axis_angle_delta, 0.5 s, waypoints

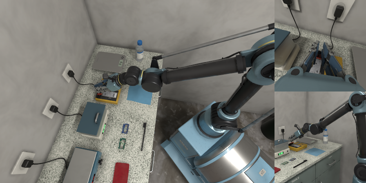R 802 538 105, 50 65 -57, 76 -64 -6, 15. Camera 333 595 843, 38 -28 -88, -57 -82 1

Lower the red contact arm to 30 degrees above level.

position: -0.1 -0.2 0.6; rotation: -0.09 -0.99 0.06 0.5; gripper: 5.0
